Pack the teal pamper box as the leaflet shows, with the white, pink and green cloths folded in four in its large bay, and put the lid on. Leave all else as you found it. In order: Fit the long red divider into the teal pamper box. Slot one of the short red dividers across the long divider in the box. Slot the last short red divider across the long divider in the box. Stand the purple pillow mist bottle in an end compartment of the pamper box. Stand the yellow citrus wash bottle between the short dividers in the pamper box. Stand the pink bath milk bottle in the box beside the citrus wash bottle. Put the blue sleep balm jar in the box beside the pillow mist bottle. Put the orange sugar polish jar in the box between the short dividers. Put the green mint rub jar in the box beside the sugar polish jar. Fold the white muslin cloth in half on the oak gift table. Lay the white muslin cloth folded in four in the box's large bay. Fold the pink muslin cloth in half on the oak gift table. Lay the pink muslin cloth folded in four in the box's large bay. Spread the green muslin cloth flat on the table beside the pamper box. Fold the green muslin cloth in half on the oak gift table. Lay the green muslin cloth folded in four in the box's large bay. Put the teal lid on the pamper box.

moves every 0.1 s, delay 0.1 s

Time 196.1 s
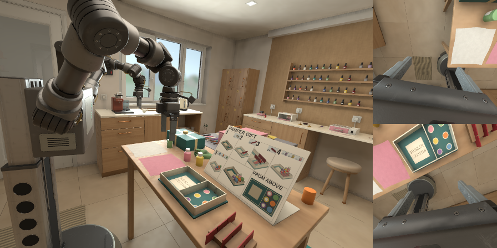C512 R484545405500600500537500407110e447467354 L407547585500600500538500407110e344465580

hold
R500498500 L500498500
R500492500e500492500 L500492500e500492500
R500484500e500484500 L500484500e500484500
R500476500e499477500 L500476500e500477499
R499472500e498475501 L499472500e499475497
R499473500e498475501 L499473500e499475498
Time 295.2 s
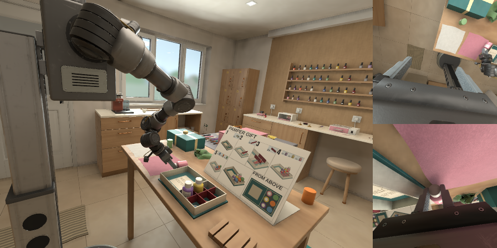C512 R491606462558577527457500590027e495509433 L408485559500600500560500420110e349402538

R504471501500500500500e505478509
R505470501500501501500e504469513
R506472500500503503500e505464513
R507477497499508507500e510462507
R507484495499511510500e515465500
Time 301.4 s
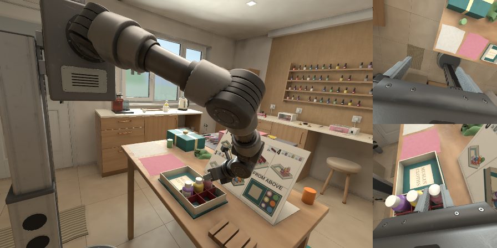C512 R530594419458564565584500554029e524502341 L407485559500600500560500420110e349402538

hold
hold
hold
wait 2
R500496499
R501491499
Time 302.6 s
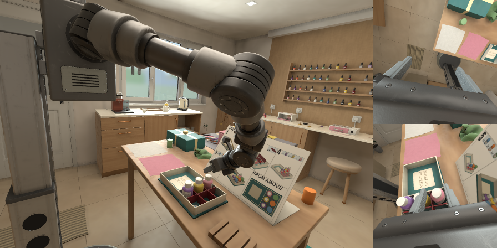C512 R531582418460568562584500554047e526493335 L408485559500600500560500420110e349402538

R512472496487499492505
R514475496486499491500
R514475496485499490505
R514474496485499490500
R515474496485500490505
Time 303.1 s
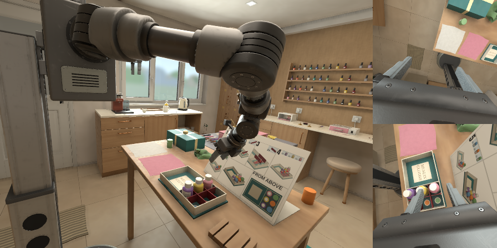C512 R538568415471585543584500555057e529480337 L408485559500600500560500420110e349402538

R515474496486500490500
R516473496486499490503
R519472496486499491500e507473522
R523472497486499492500
R528471499488500492500
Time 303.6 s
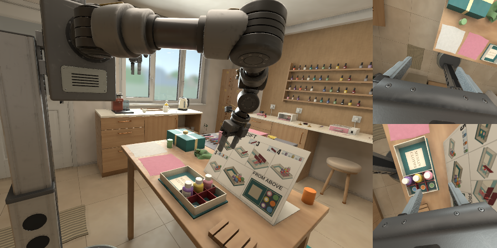C512 R547555413486597521583500555065e532467346 L408484559500600500560500420110e349402538

R531471500489500493500
R534471500490500494500e502470530
R535470499490500494500e500467532
R531473499492500494500e499471531
R525478500493500495500e498477527
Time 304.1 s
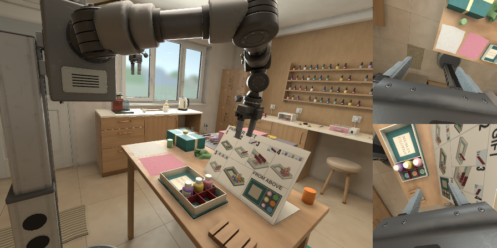C512 R563540413496600505583500555065e533454360 L408484559500600500560500420110e349403538

R518485500495500496500e498484520
R512491500497500497500e498489513
R506496499e499495505
Re500499503
R500500499499500500500
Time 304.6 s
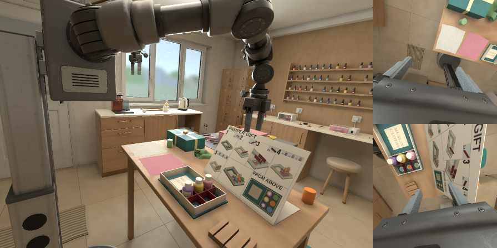C512 R568536412500600500583500555065e533449366 L408485559500600500560500420110e349402538

hold
hold
B503500500
B512500500
B524500500
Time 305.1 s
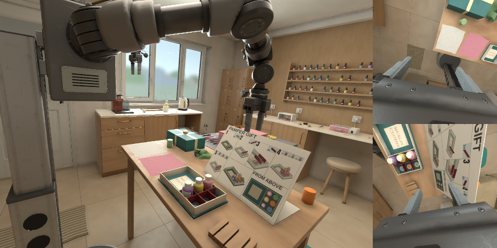C512 R569535413500600499583500555065e534449368 L408484559500600500560500420110e350402539

B536500500
B547500501
B555500501
B561500501
B563500500
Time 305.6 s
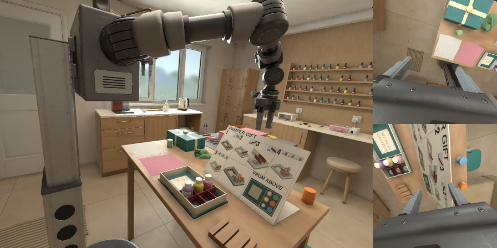C512 R590536429500600499583501555065e554449383 L429485575500600500560500420110e370403554

B562500500
B558500500
R499499499 B553500501
B544500500
B533500500
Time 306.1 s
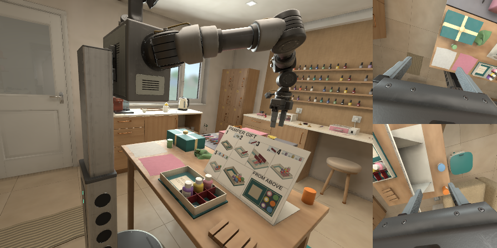C512 R614536448500600499583501556065e578449401 L453485593499600500560500420110e393402572

B521500500
hold
hold
hold
hold
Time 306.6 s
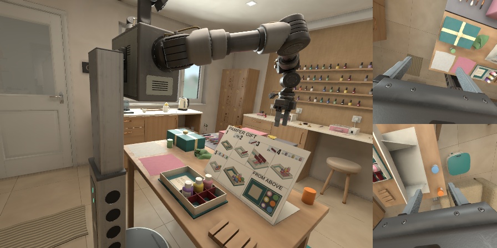C512 R617536450500600499583500556065e582449404 L456484596500600500560500420110e398402575

hold
hold
hold
hold
hold
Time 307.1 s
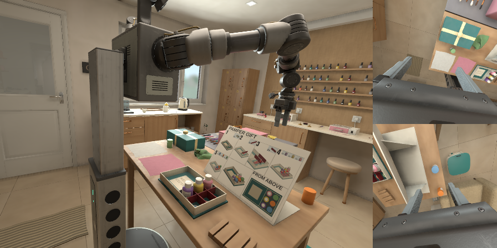C512 R618536451500600499583501556065e582449404 L457485596500600500560500420110e398402575

R499503499
R500510500
R501520500
R501527500
R501536499
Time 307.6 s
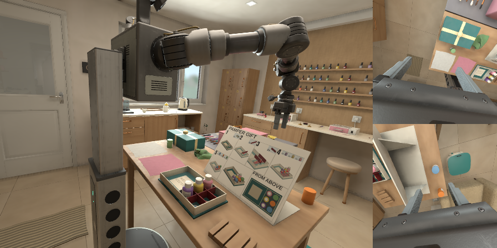C512 R618543450500600499583501556065e583453405 L457485596500600500560500420110e398402575

R500542498
R500546498501500500500
R501547499
R501548499
R501546500e499526510
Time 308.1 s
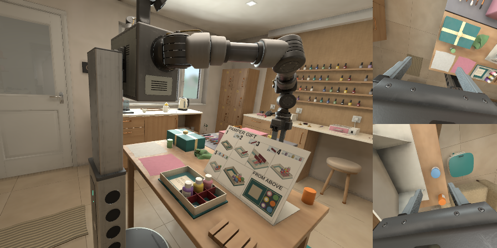C512 R618565449499600500583501555065e584467407 L456484596500600500560500420110e397402575

R500540499
R500532499
R500523499
R500515500
hold
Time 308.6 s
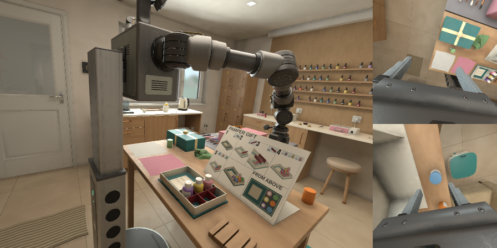C512 R618580449500600500583500556065e584476411 L456485596500600500560500420110e398402575

R500502500
hold
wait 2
R500503500
R500506500
R500512500
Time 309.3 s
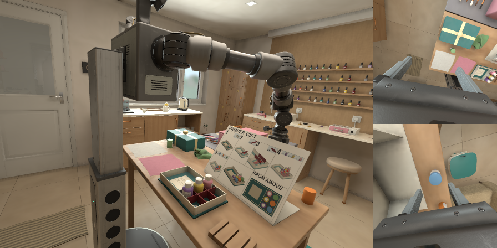C512 R618581449500600500583500556065e584477412 L456485596500600500560500420110e398402575

R501518500500500500497
R500525500
R500529500500500499496
R500531501
R501530500
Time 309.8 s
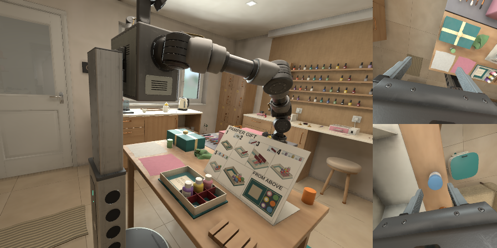C512 R618592449500600500583500556061e582486416 L456485596500600500560500420110e398402575

R501527501501500500500
R501522500
R500515501
R500510500
hold
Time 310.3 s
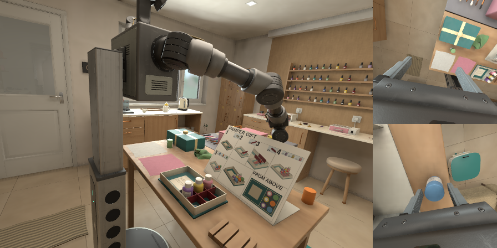C512 R619603450500600501583500555061e579495420 L457485596500600500560500420110e398402575

hold
hold
R500500500500500500492
hold
hold
hold
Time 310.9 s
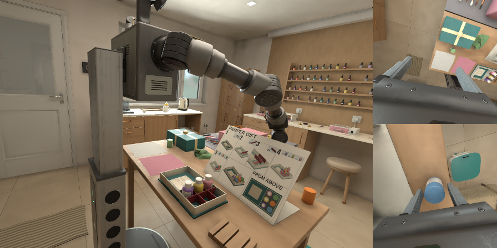C512 R619604450500600501583500555053e579495420 L456485596500600500560500420110e398402575

R500499500500500500492
hold
R500500500500500500492
hold
R500500500500500500492
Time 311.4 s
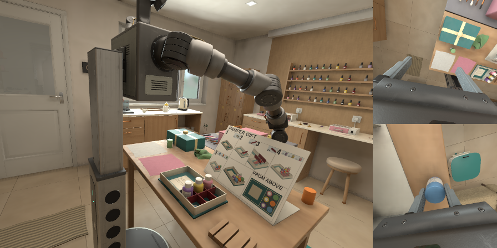C512 R619604450500600501583500555044e579495420 L456485596500600500560500420110e398402575

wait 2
R500497499
R500493499
R500486500
R500480501
R500473500
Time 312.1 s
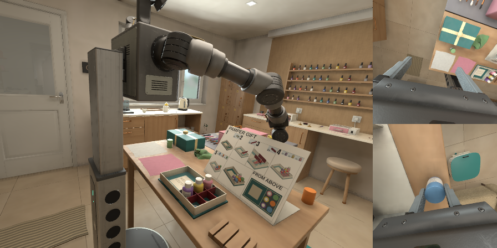C512 R619601450500600501583499556044e581491418 L457485596500600500560500420110e398402575

R500467500
R499463500
R499460500
R499460499
R500460500
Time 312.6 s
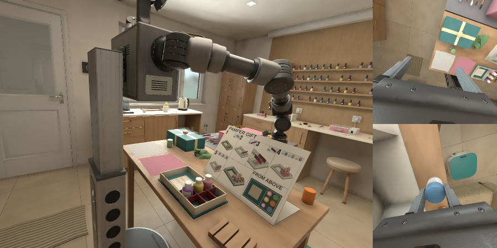C512 R619583450500600501583499556044e584478411 L457485596500600500560500420110e398402575

R500461500
R500461500
R500460500
R499460500
R499460500
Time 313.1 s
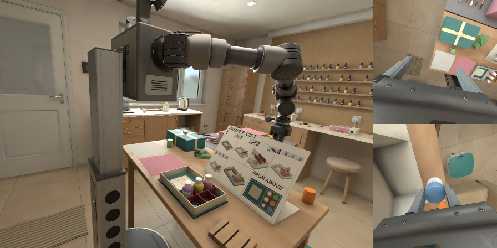C512 R619564450500600501583499556044e584466406 L457485596500600500560500420110e398402575

R500460499
R500461500
R500461500
R500462500
R500465500e496474501
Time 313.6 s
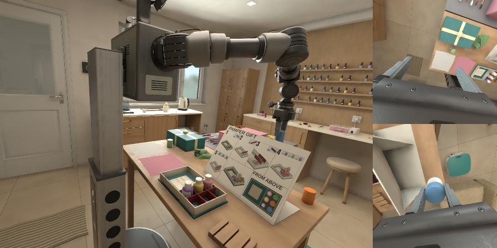C512 R619544450500600501583499555044e583456403 L457485596500600500560500420110e398402575

R499470500e495473501
R499475500
R499482500
R500489500
R501495500
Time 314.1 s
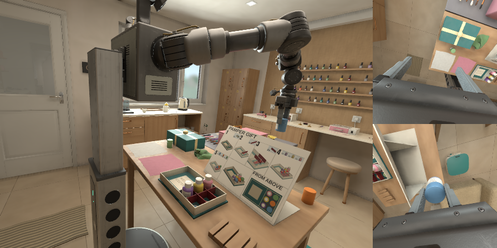C512 R618532450500600501583499555044e582447403 L456485596500600500560500420110e398402575

hold
hold
hold
hold
B497500500
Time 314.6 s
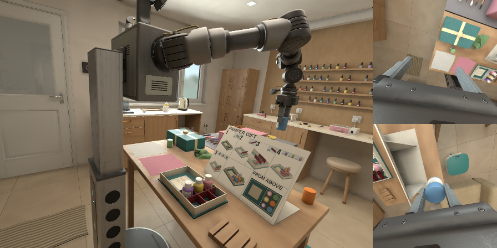C512 R619531450500600501583500556044e582447403 L457485596500600500560500420110e398402575

B487500500
B472500500
B458500500
B447500501
B441500501
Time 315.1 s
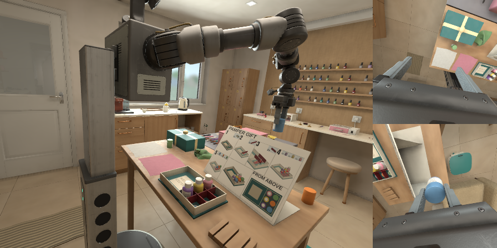C512 R607532441499600500583500555044e569447393 L445485587499600499560500420110e384402565

B439500501
B441500500
B448500500
B457500500
B471500501
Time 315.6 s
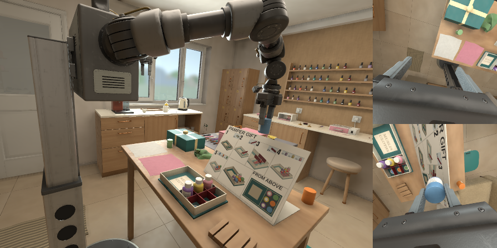C512 R582531422500600501583499556044e546447376 L420484568500600500561500420110e361402548

B485500500
hold
hold
hold
hold
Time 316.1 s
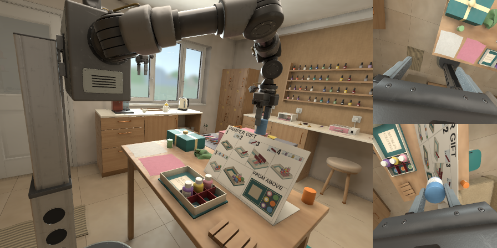C512 R580531421500600500583500556044e543447374 L418485567500600500561500420110e358402545

hold
hold
R498498499
hold
hold
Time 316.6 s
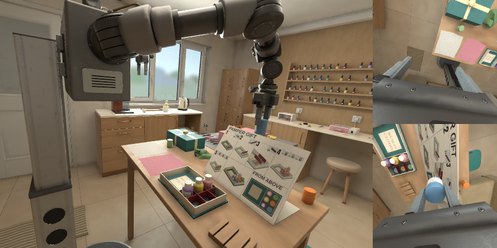C512 R579531420500600501583499556044e543447374 L417484566500600500561500420110e358402545

hold
R498501498
R494502496
R490506493
R487510491
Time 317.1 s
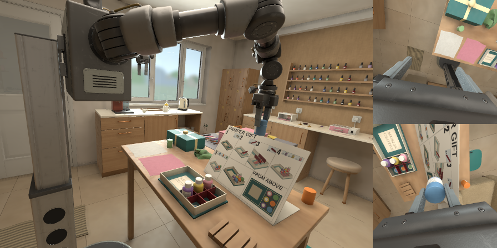C512 R578532419500600501583499556044e543447372 L417484566500600500561500420110e358402545

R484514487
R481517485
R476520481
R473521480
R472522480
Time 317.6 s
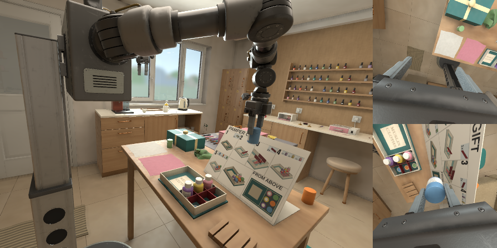C512 R568541412500600500583499556044e542452360 L417485566500600500561500420110e358402545

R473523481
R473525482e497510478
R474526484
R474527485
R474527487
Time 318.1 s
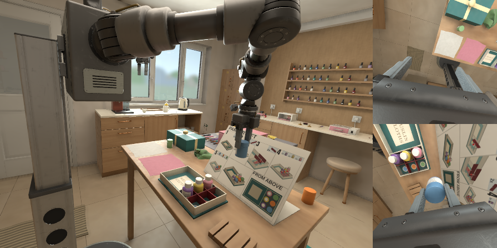C512 R555554403500600500583499556044e541459350 L417485566500600500561500420110e358403545

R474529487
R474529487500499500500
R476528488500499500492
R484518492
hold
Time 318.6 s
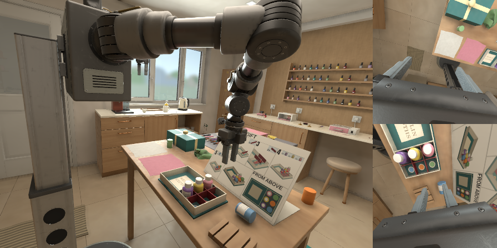C512 R543567398500600500583499556031e540466345 L417484566500600500561500420110e358403545

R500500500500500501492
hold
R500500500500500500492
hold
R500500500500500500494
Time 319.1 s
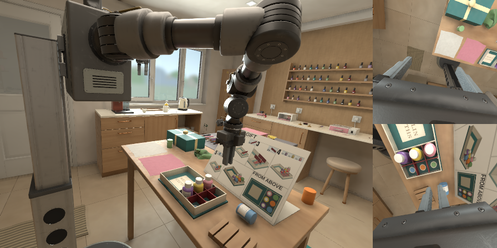C512 R543567398500600500583500556015e540467345 L417485566500600500561500420110e358403545

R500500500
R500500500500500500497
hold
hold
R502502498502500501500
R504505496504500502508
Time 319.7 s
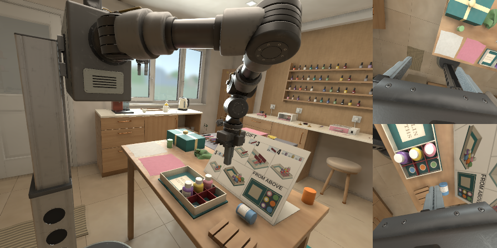C512 R543567398500600501583500556001e540467345 L417485566500600500561500420110e358403545

R507508492507499503500
R510511490510499504516
R513514487513499505500
R515516485514499506524
R516517484515499506500
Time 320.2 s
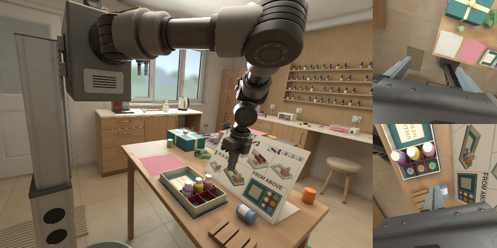C512 R548572393493598516582496557016e535471332 L417485566500600500561500420110e358403545

R516517484516499506511
R516516484516498506500
R516516484516498506508
R516516484515499506500
R516516483515499506509
